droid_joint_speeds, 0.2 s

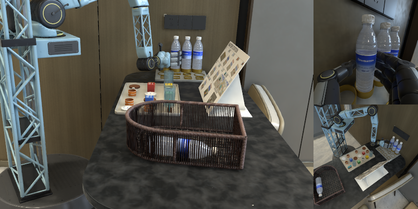R joints -9 66 -10 112 -15 -92 99, 855 95 114, 94 35 2, 35 -94 1, 50, tips 0 -38 176, 30 36 178, 0 36 178, -30 36 178. Torso joints 509. Base. Camera -353 -1631 523, 50 80 -33, 85 -53 2

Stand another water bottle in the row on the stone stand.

[0.00, 0.01, 0.00, -0.01, 0.00, 0.00, 0.00, 0.67, 0.000, -0.018, 0.003, 0.000, 0.013, 0.003, 0.000, 0.013, 0.003, 0.000, 0.013, 0.003, 0.000, 0.000, 0.000, 0.00]
